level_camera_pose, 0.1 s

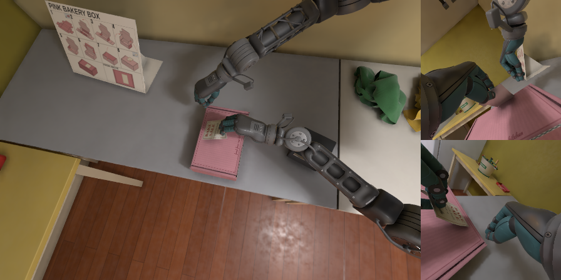R -72 640 356, -17 98 -5, -94 -18 -30, 0, tips 15 41 124, 21 51 126, 4 50 125, -12 51 121. L -1 614 249, -71 68 16, 65 73 -21, 0, tips 15 -44 123, 21 -55 124, 4 -55 124, -12 -51 121. Base. Camera 1545, -8 95 31, 100 9 0
R482660339483598495406482470000t500500500i500500500m500500500r500500500 L500653312429568516565573479000t500500500i500500500m500500500r500500500 B500500500

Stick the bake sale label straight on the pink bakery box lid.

Rt501503499i500497499 L502656312428568516565574480000t499491497i500507497m500503498r500501499
